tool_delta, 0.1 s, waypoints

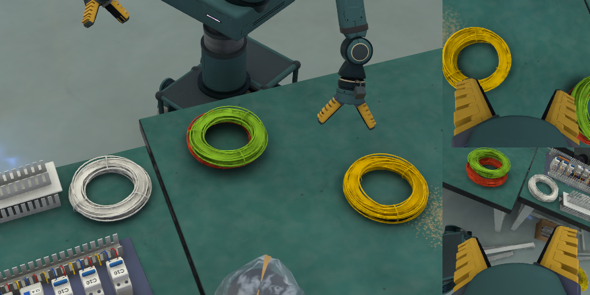R -334 1225 1658, 30 66 -69, -68 -35 -64, 87. L 310 1286 1299, -10 84 -53, -99 -4 12, 87. Camera 1443, -1 72 69, 100 1 0

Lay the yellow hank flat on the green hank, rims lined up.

R500500500 L514490523508496491500
